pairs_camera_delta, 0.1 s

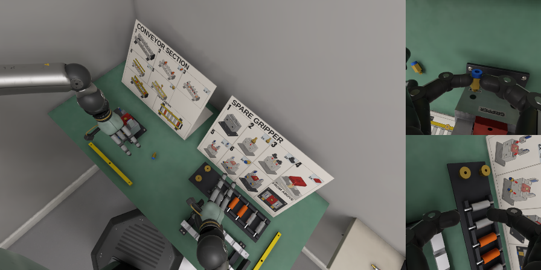R 13 215 745, -4 -32 95, 73 -66 -19, 30, tips 0 -24 129, 23 102 129, 0 23 131, -23 103 129. L -327 9 850, 6 51 86, -74 -56 38, 7, tips 0 16 130, 23 -82 143, 0 -9 131, -23 -82 143. Base. Camera 888, 11 -37 -92

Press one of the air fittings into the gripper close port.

R: position x=+0 y=+0 z=+1 grip=+1 thumb thumb_x=+0 thumb_y=+0 thumb_z=+0 index index_x=+0 index_y=-1 index_z=+0 middle middle_x=+0 middle_y=+1 middle_z=+0 ring ring_x=+0 ring_y=+0 ring_z=+0 | L: position x=+0 y=+0 z=+0 rotation rx=+0.0 ry=-0.1 rz=+0.0 grip=-7 thumb thumb_x=+0 thumb_y=-18 thumb_z=-12 index index_x=+0 index_y=+2 index_z=+2 middle middle_x=+0 middle_y=+26 middle_z=-22 ring ring_x=+0 ring_y=+2 ring_z=+1 | base forward=+0 left=+0 turn_left=+0.0
